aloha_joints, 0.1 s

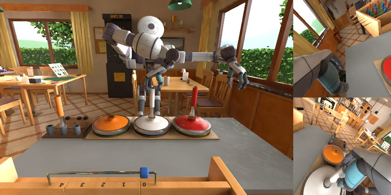R joints 139 11 -114 92 -73 107 -5, 682 7 278, -1 1 -100, -21 -98 -1, 36, tips 21 30 153, 30 86 154, 6 87 154. L joints 112 93 -78 116 66 -68 47, 623 572 302, -1 0 -100, -94 -34 1, 50, tips 22 -23 153, 30 -93 154, 6 -93 154. Torso joints 405. Base. Camera 1563 -43 505, -96 1 -29, 1 100 1
[1.955, 1.622, -1.355, 2.025, 1.151, -1.189, 0.828, 0.42, 0.022, -0.023, 0.153, 0.030, -0.093, 0.154, 0.006, -0.093, 0.154, 2.434, 0.193, -1.982, 1.598, -1.270, 1.875, -0.091, 0.30, 0.021, 0.030, 0.153, 0.030, 0.086, 0.154, 0.006, 0.087, 0.154, 0.405, 0.000, 0.000, 0.000]

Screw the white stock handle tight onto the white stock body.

[1.956, 1.622, -1.354, 2.027, 1.151, -1.190, 0.828, 0.42, 0.022, -0.023, 0.153, 0.030, -0.094, 0.154, 0.006, -0.094, 0.154, 2.483, 0.242, -1.992, 1.787, -1.532, 1.773, -0.461, 0.30, 0.021, 0.031, 0.153, 0.030, 0.085, 0.155, 0.006, 0.087, 0.154, 0.405, 0.000, 0.000, 0.000]
